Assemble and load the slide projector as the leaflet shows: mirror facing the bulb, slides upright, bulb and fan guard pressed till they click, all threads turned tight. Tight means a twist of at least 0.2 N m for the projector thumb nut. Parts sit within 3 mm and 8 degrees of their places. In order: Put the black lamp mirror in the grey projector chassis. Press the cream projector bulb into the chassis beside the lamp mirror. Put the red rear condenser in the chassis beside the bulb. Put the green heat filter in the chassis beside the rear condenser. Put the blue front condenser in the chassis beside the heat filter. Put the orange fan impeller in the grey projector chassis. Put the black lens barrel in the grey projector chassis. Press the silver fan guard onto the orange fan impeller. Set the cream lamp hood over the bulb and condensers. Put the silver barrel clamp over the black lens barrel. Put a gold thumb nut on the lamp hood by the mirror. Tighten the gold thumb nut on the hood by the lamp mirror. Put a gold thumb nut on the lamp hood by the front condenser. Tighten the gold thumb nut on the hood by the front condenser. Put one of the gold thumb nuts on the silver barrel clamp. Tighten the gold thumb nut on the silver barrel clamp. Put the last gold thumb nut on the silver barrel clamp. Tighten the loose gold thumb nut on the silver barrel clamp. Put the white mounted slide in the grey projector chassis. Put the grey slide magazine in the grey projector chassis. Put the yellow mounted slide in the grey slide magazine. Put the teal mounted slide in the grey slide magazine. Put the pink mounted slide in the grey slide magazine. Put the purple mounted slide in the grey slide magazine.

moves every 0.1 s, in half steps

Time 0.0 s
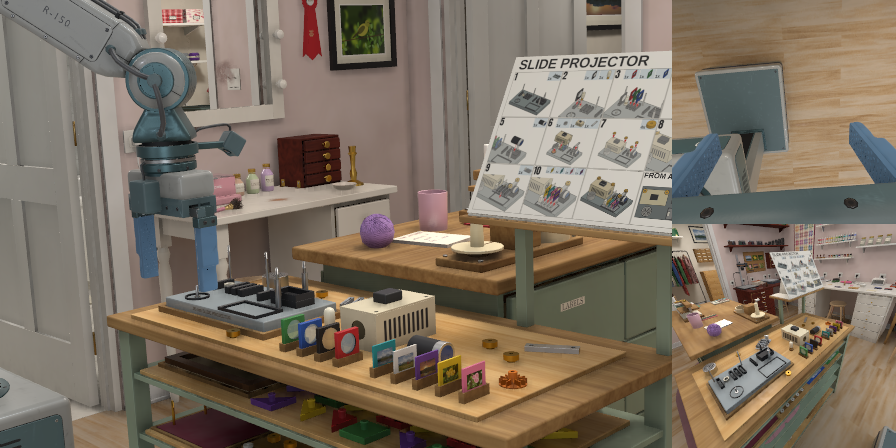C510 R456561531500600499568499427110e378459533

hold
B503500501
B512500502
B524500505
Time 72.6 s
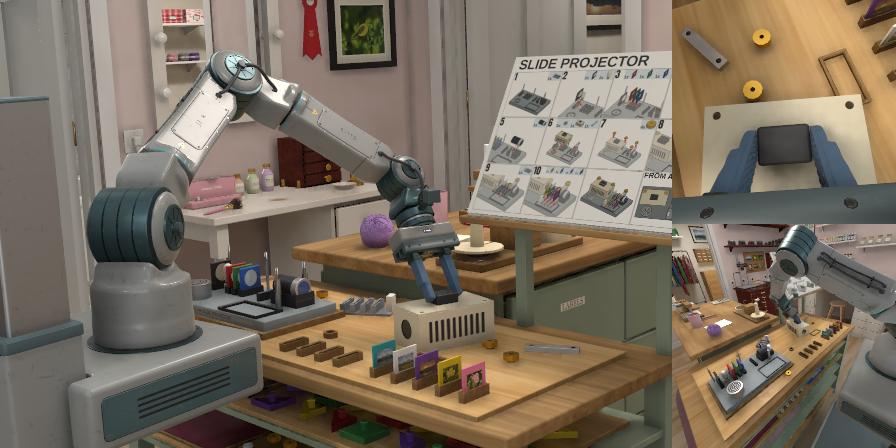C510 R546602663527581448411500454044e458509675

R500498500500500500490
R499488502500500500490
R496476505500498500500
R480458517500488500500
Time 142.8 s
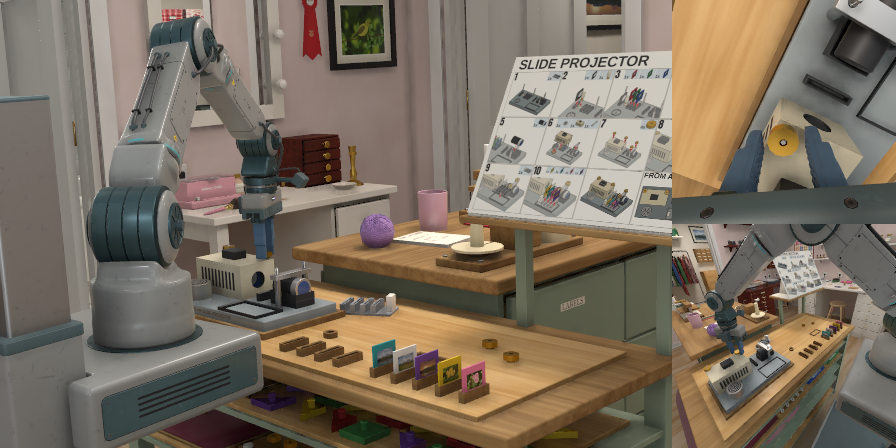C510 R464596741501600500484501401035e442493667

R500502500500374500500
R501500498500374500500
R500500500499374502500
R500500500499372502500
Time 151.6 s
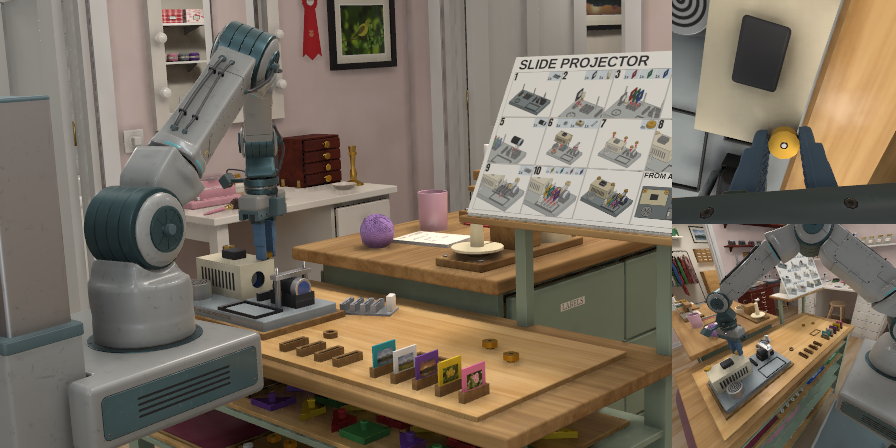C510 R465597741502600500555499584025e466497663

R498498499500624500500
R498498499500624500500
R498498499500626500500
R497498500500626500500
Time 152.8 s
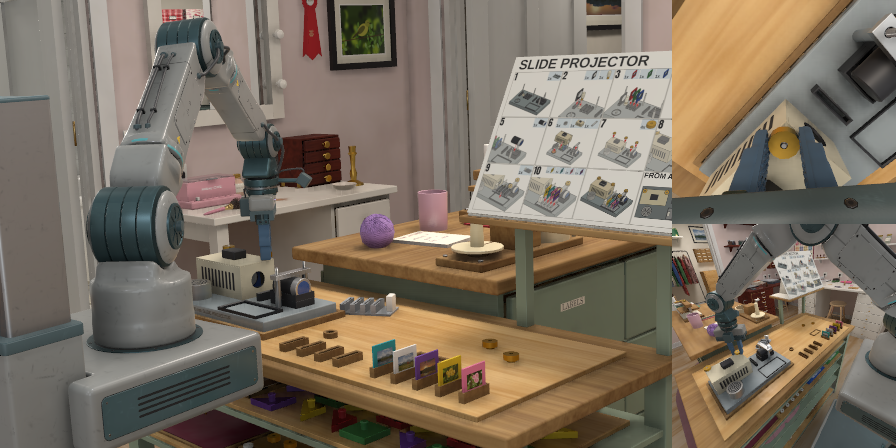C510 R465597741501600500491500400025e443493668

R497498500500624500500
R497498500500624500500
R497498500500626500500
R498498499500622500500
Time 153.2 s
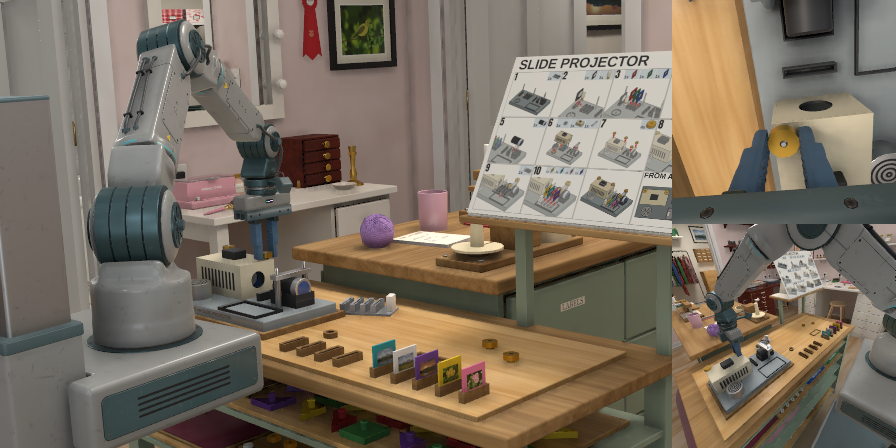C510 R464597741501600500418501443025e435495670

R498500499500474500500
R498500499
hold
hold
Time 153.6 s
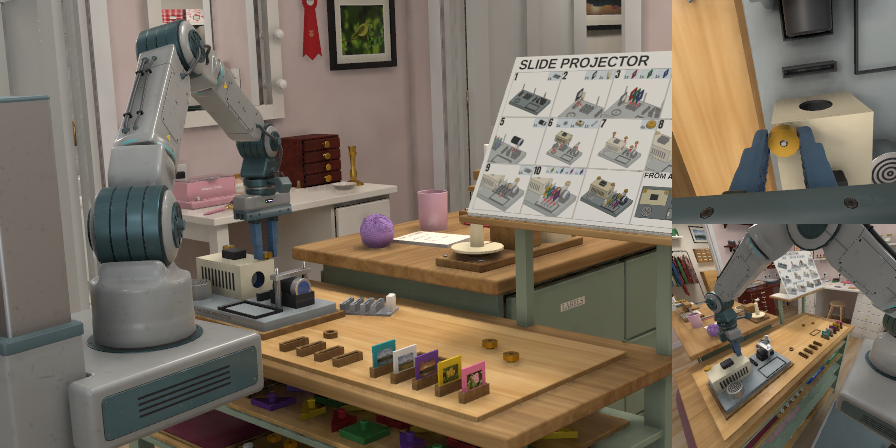C510 R464596741502600500424501435025e436494669

hold
R500500497500536500500
R500498497499572502500
R500498497499592502500
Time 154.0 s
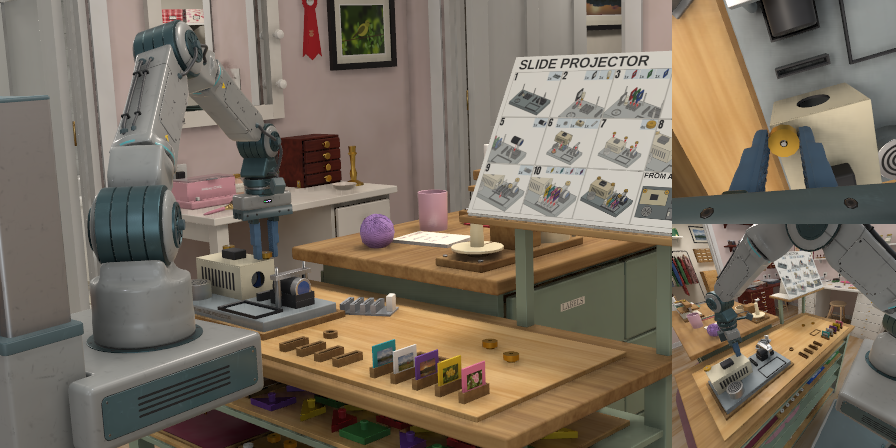C510 R465596741501600500411501454025e434495670

R500498497500594500500
R500500497500594500500
R498500499500590500500
R498500499500558500500
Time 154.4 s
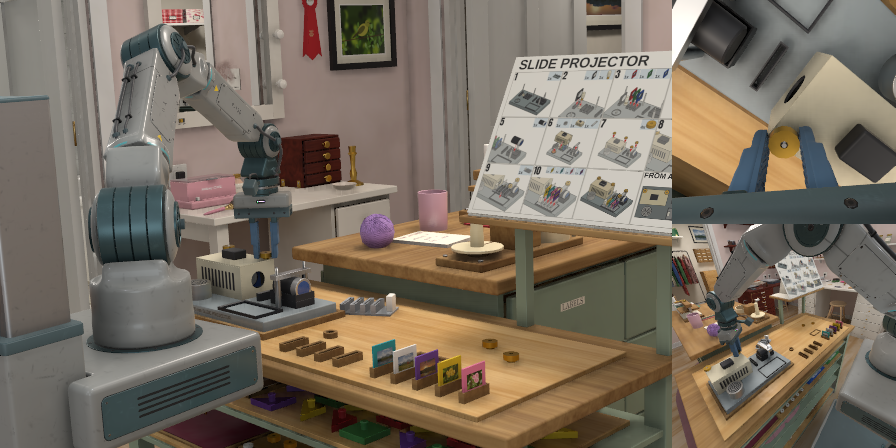C510 R465596740501600500401501516026e428496671

R500500500500524500500
hold
hold
R500498500500502500510
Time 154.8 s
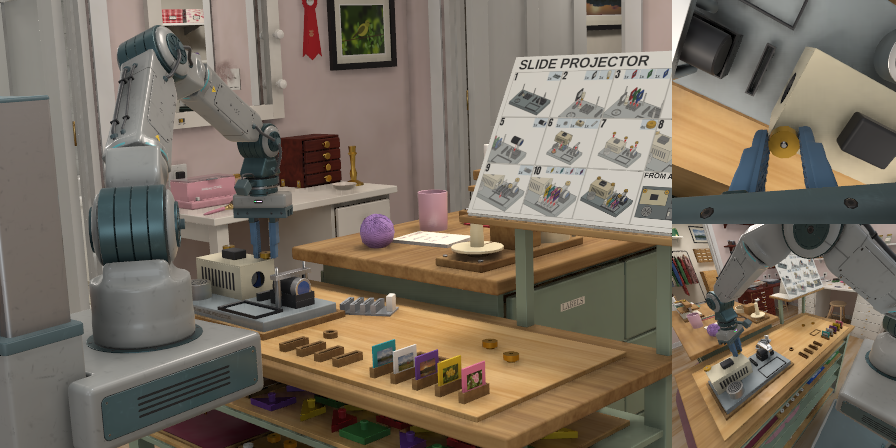C510 R464596740501600500403501526025e428497672

R500496500
R500488500
R503478497500498500500
R514468486500490500500
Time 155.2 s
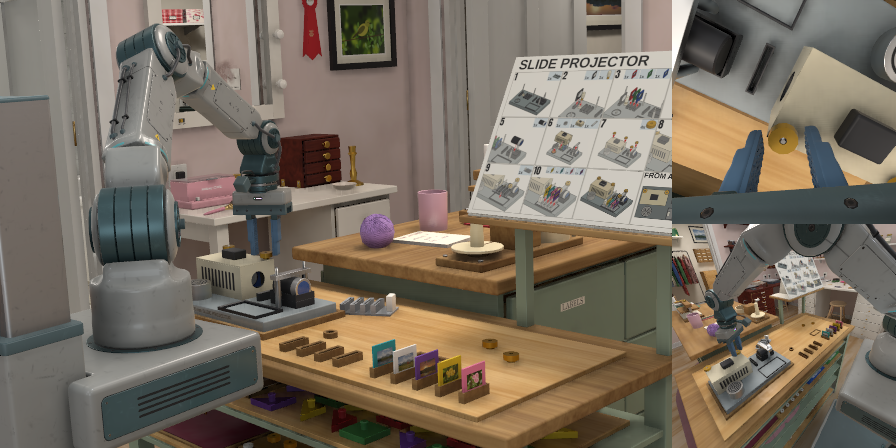C510 R464594740501600500403501526035e427496671

R530464468500478500500
R555472441500462500500
R574484421502446501504
R587494409502438501500
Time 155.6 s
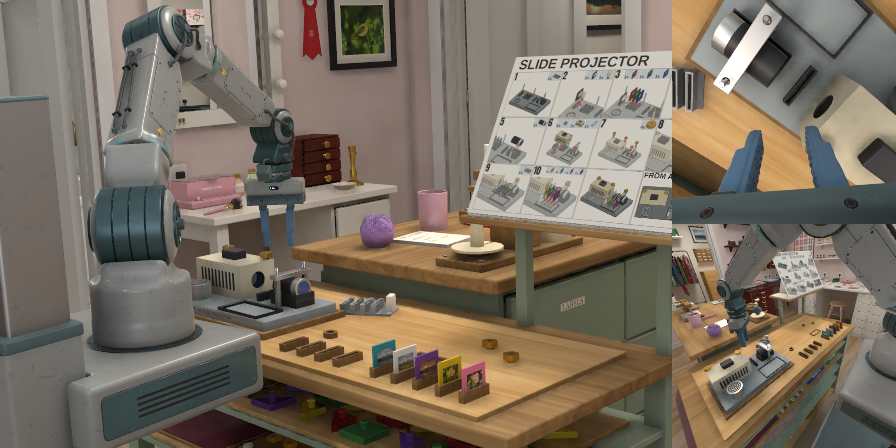C510 R474589730501600500400501501039e434488664

R591496404500434500503
R591498404500432500500
R593500403500432500503
R592502403500434500500
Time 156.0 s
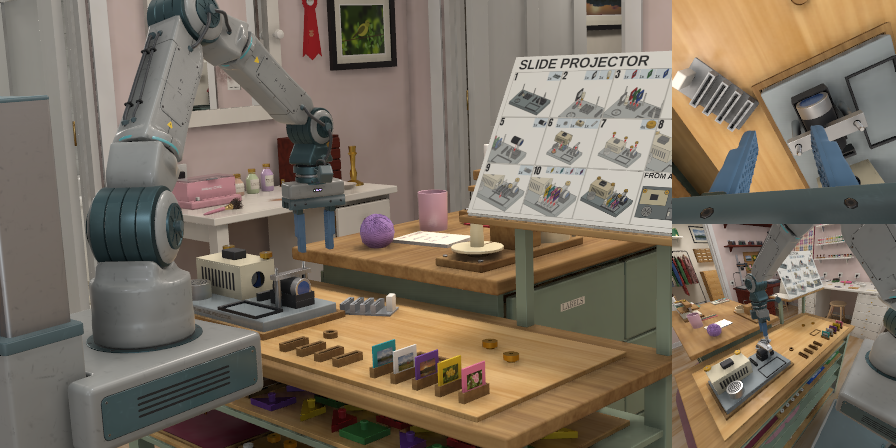C510 R493588710500600501410501456045e446481654

R593504403500434500500
R591512404500434500500
R591520404500434500500
R590526406500434500500
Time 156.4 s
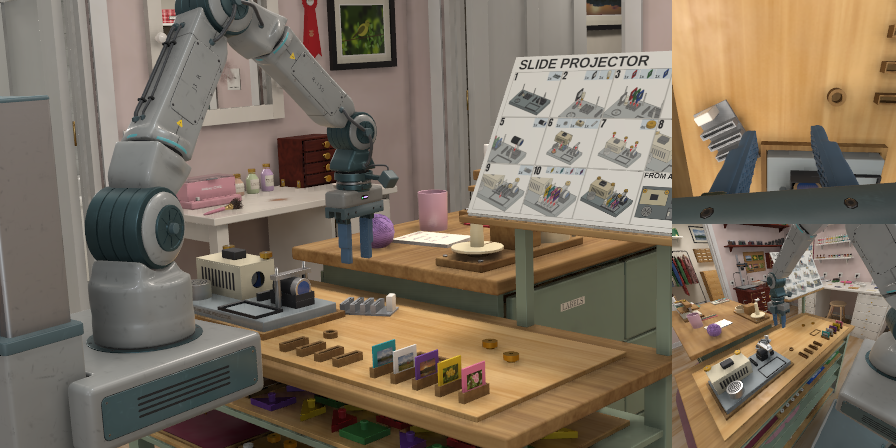C510 R512591690500600501440500420045e459478645

R590530406500434500500
R590532406500434500500
R590532406500434500500
R590530406498434499500
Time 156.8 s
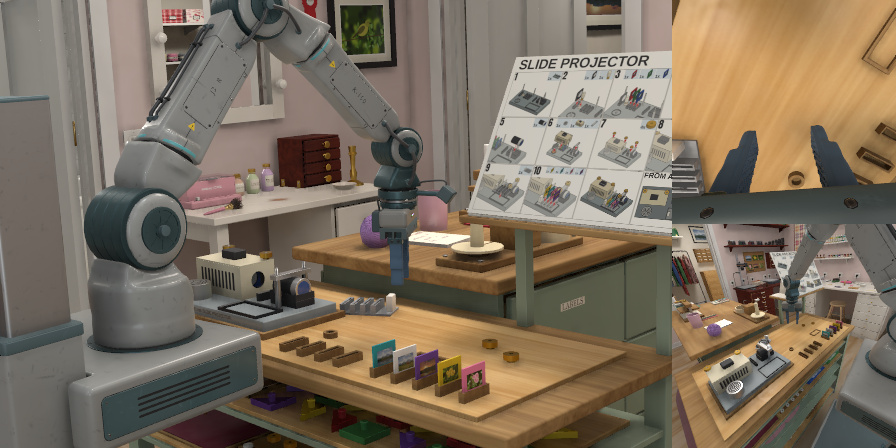C510 R531597671499600500482500402045e474481637

R590532406498436499500
R590532406501436498500
R591532407501434498500
R591532407501434498500
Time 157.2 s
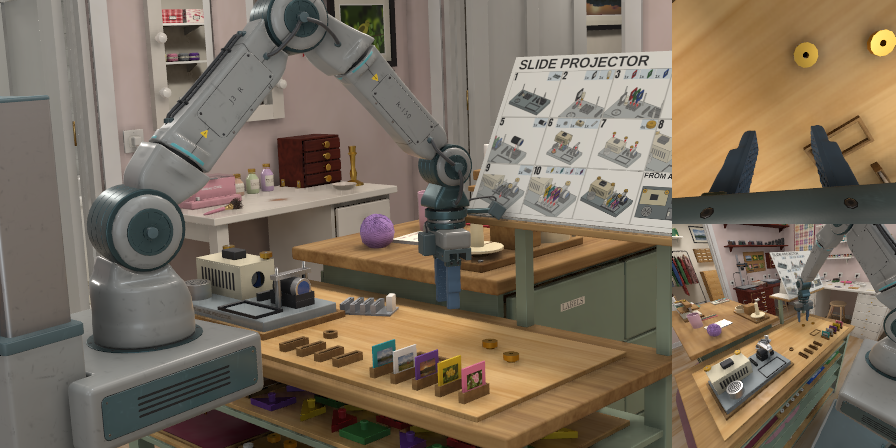C510 R549604651500600499528499404045e489486627

R589532410498436499500
R581534416500442497500
R569532427501450498500
R546528452501466498500
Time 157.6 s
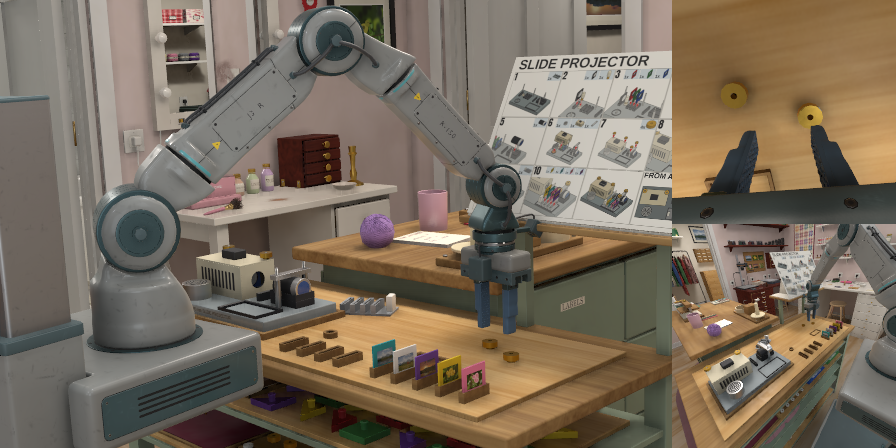C510 R566611634500600499564499423045e502494615

R523520475500482500500
R506510492
hold
R500500500
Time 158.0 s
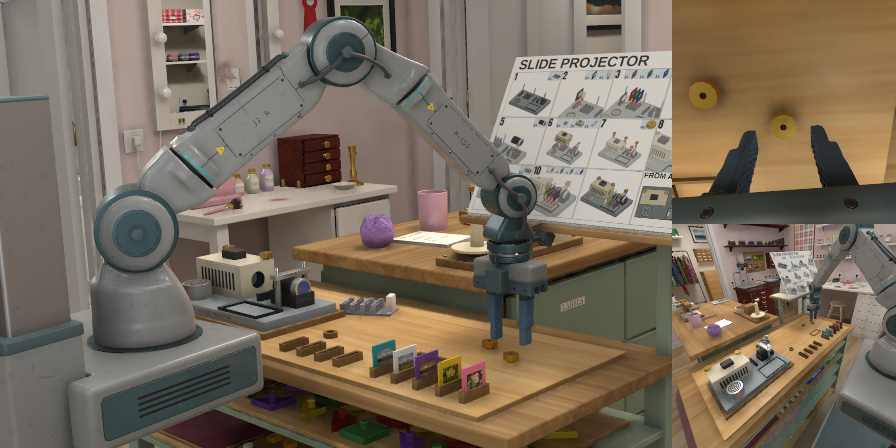C510 R569613631500600499570499429045e505497613

hold
hold
hold
R500514500
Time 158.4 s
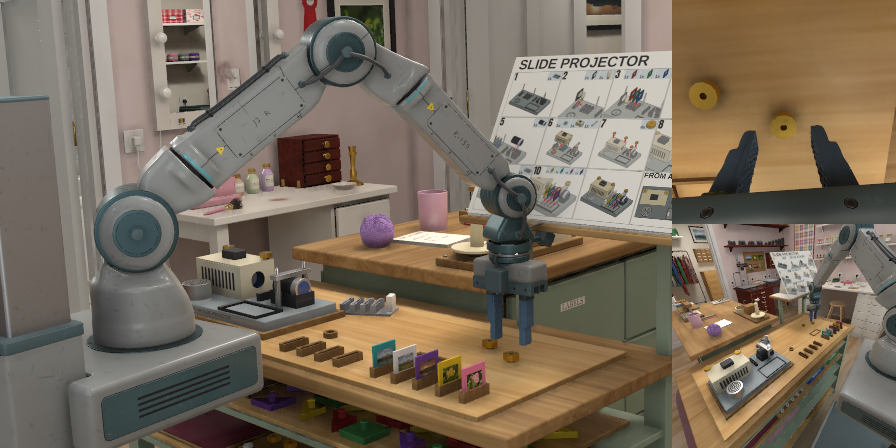C510 R569614631500600499570499429045e505497613

R500528500498500499500
R500538500
R499536502
R500524500
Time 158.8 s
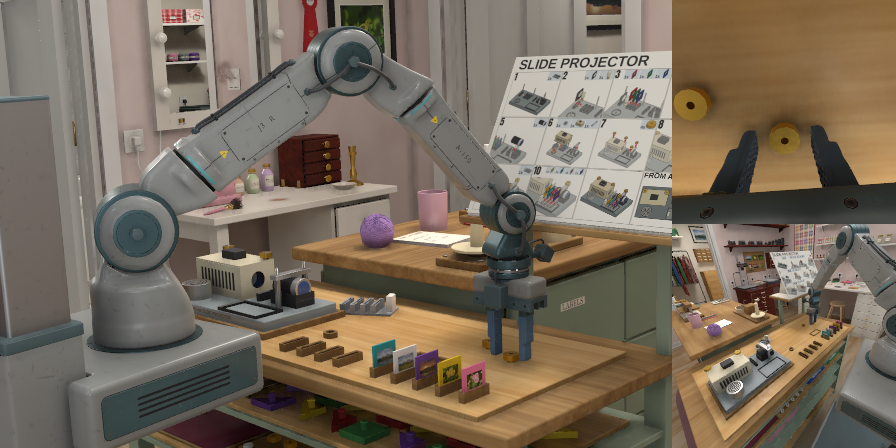C510 R569621631501600498570498429045e507501614

R500512500501500498460
R501502498501500498460
R498500499500500500460
R500500500500500500490
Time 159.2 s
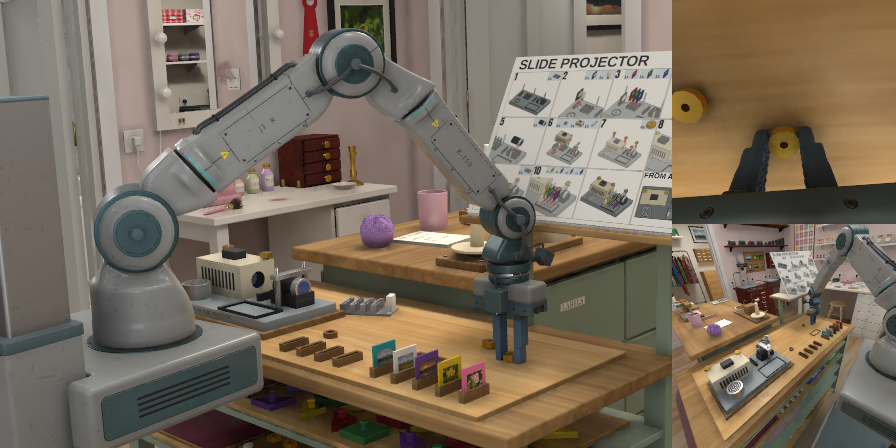C510 R569622631501600499570498429025e508501614

R500498500500500500490
R500488500500500500490
R496478505500496500500
R483464520500480500500
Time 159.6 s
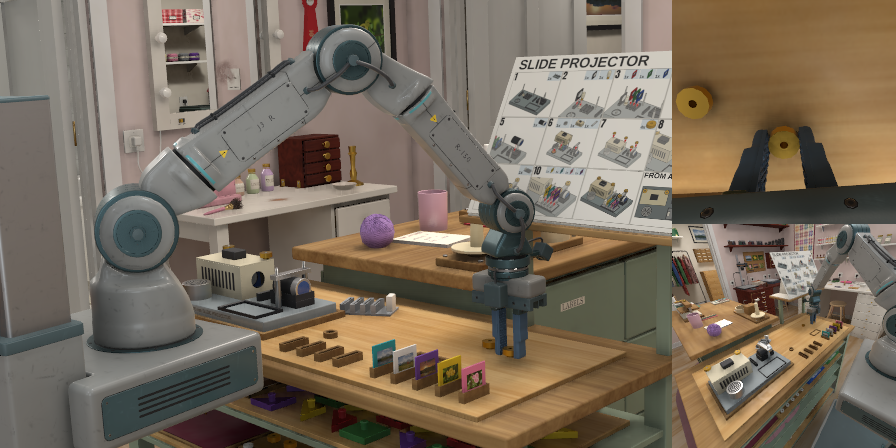C510 R568619631501600499572498430025e507500614

R465454536500460500500
R445450559500434500500
R427452574500414500500
R417456587502402501500
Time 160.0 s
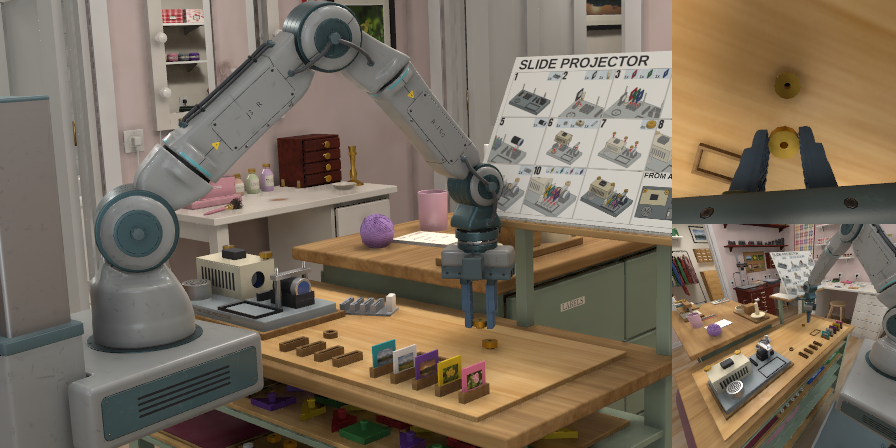C510 R557609644502600499596498473025e500491615

R413456591502398501500
R413458591502396501500
R413458591500396500500
R413458591500398500500
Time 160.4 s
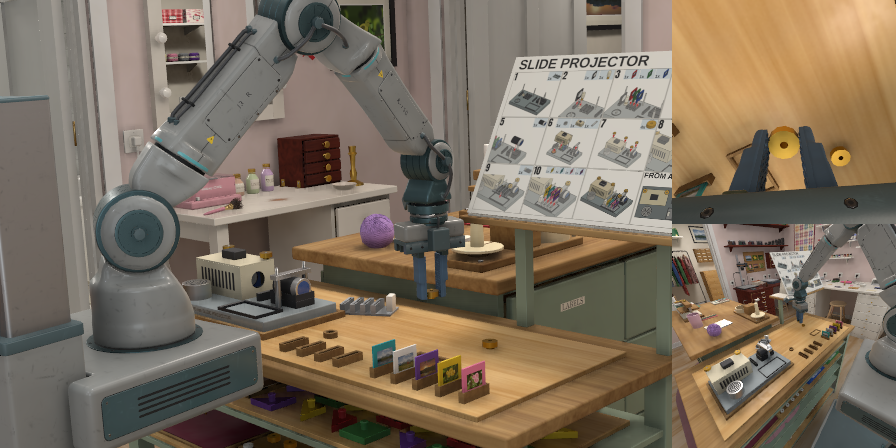C510 R539600663501600500589499545025e492484616

R413458591500398500500
R413460591500396503500
R414462590500396503500
R413470591500396500500
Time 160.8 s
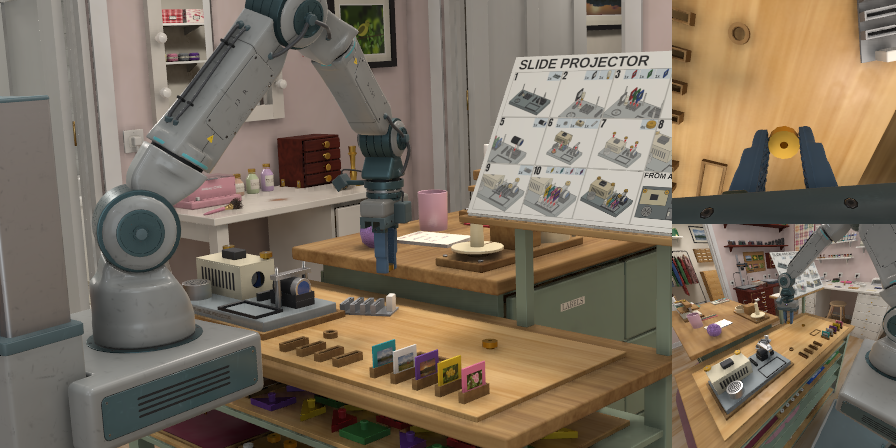C510 R521592682500600500536500593025e487481619

R410480591500394500500
R409490593500392500500
R410498594502392501500
R410500594502392501500
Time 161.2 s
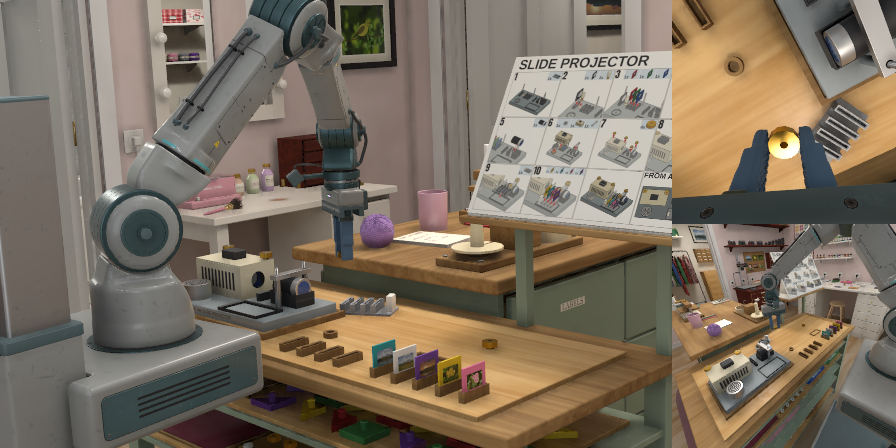C510 R502591701500600499461501592025e487484627

R410500594502394501500
R419502584501404498500
R432508571501418498500
R456512546502446501500
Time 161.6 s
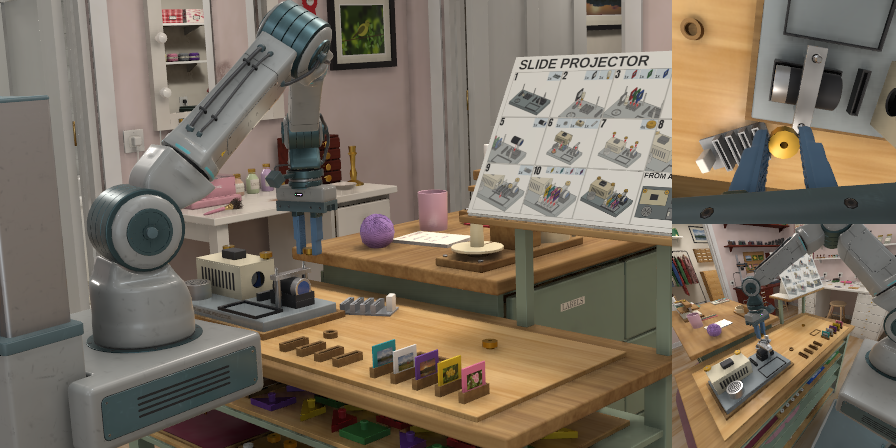C510 R487592717501600499413501550025e488492638

R477512525502472501500
R492506509502490501500
hold
R500500500
hold
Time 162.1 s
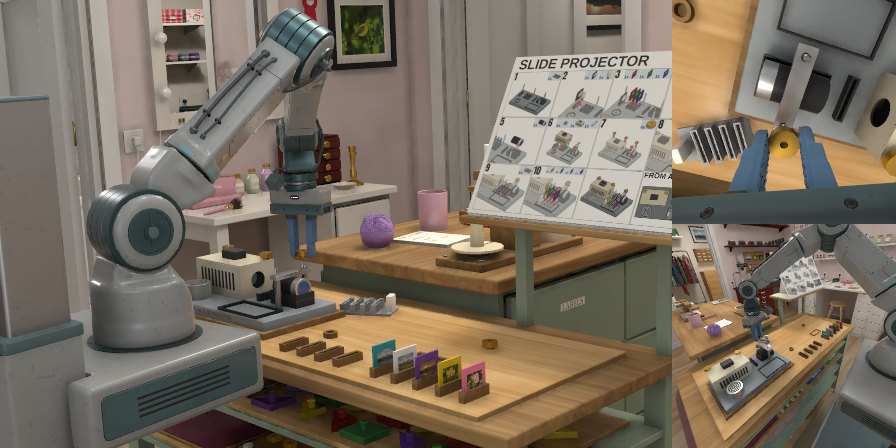C510 R485593719500600500410501543025e489494641

hold
R501504498501500498500
R501510498500500497500
R501512498
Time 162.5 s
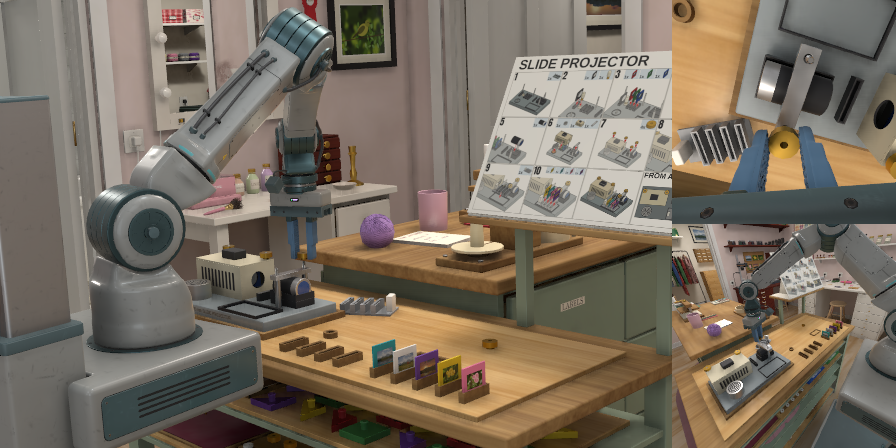C510 R485595719501600500410502543025e489494641

R500512500
R500512500
R500512500
R500512500
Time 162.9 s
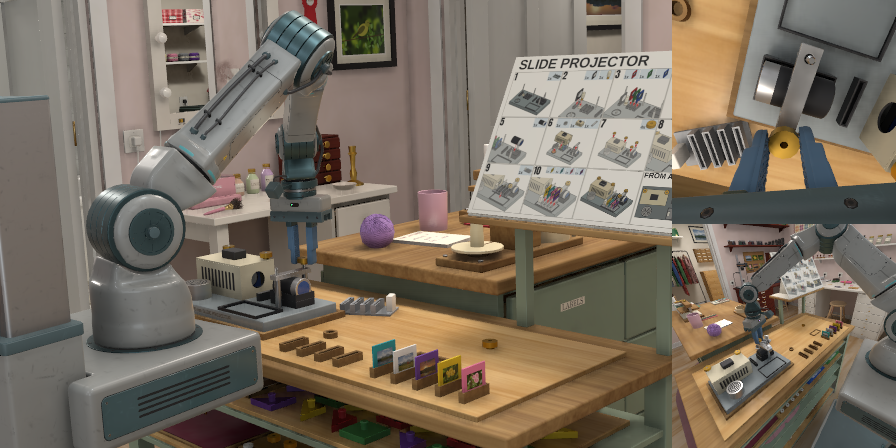C510 R485597719502600499410502543025e489496642

R500510500
hold
R501502498
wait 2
R500502497500550500500e490494502
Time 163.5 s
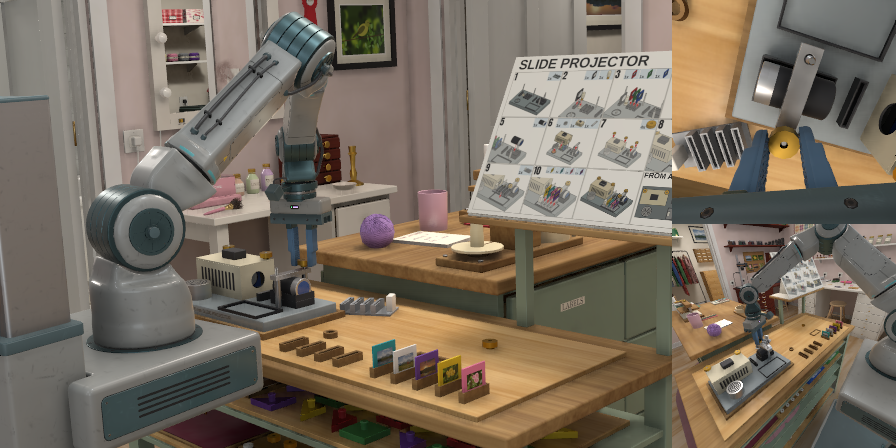C510 R485598719502600500410502543025e489496643

R500502497500600500500
R498502496500626500500
R498502496500628500500
R498502496500628500500
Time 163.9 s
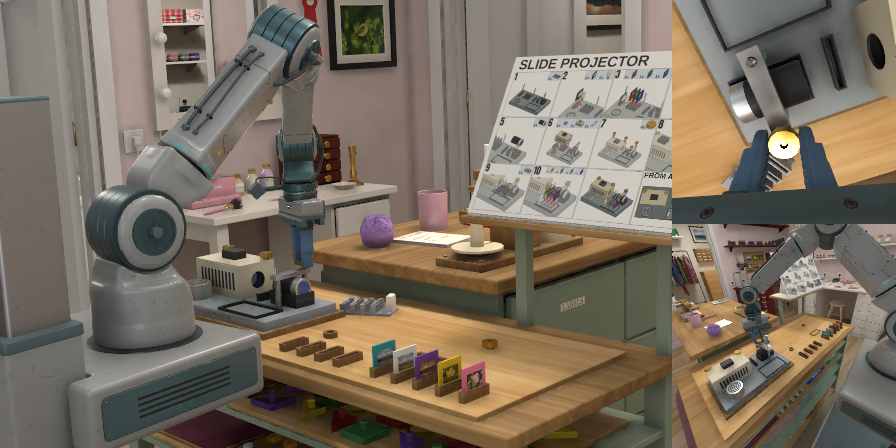C510 R485598719501600500466500594025e483492644

R498502496498628499500
R497502497497628500500
R497502497499628502500
R497502497499628502500
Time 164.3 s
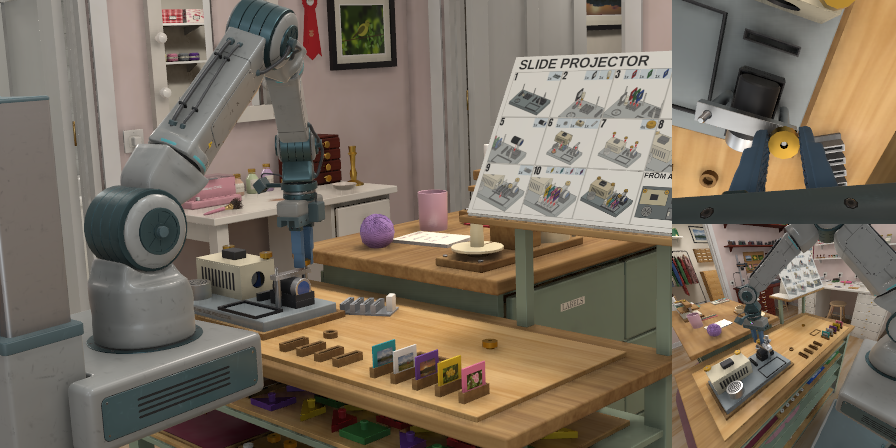C510 R485598719501600500552499586025e475488648

R497502497499628502500
R497502497497628500500
R497502497497628500500
R497502497500628500500
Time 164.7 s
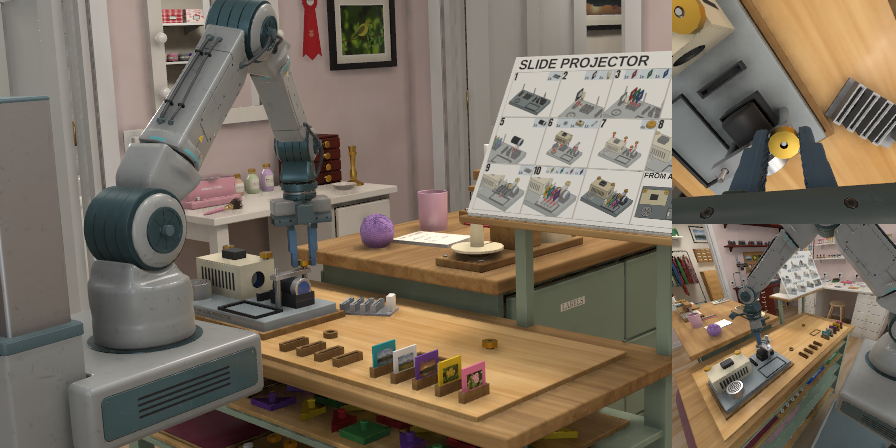C510 R485597719502600500599499514025e466486651

R497502497500630500500
R497502497499630502500
R497502497499628502500
R498502499500628500500
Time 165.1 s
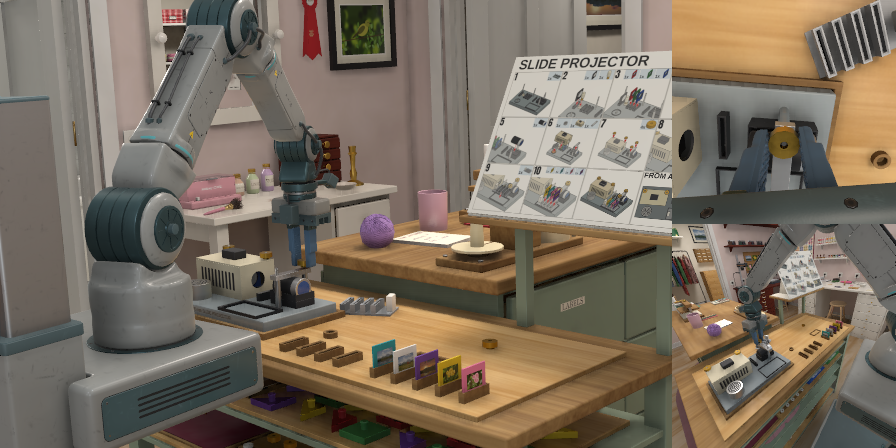C510 R485597719501600500572499431025e459485654

R498502499500628500500
R498502499500628500500e470500514
R498502499500628500500
R498502499500628500500
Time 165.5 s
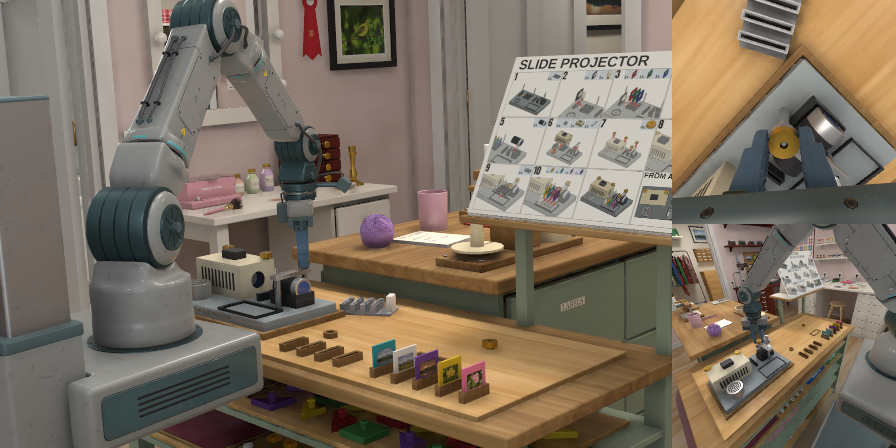C510 R485597719501600500491500400025e452485657

R498502499500628500500
R498502499500628500500
R498502499500612500510
R498502499500528500500
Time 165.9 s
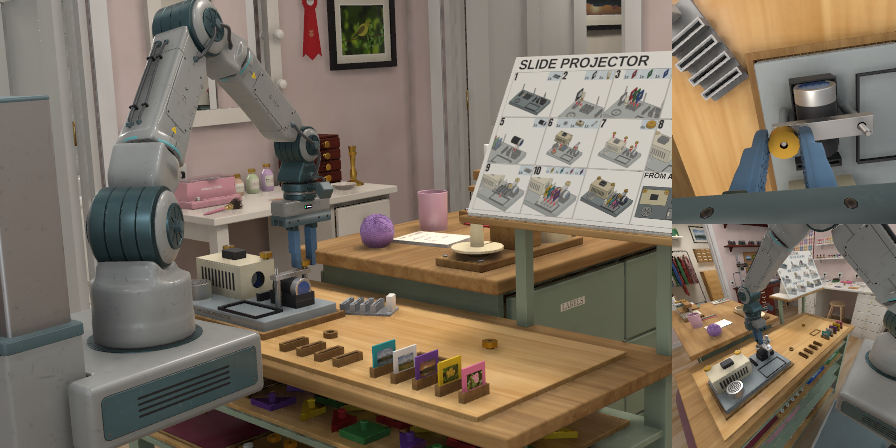C510 R484597719501600500419501442027e444486661

R498502499500436500500
R501498498500384500500
R500498500500374500500
R499500502502374501500
